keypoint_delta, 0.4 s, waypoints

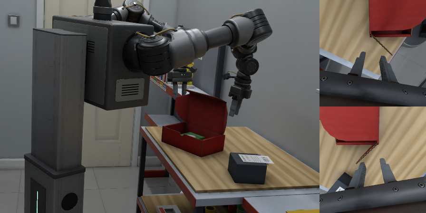R 345 402 1686, -12 99 8, 54 0 84, 34. L 128 404 1913, 8 99 -13, -86 0 -52, 34. Base. Camera 599, 2 23 97, 100 -8 0

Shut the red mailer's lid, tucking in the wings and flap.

R459498520502500499501500500 L520498458498500503499500501 B500500500
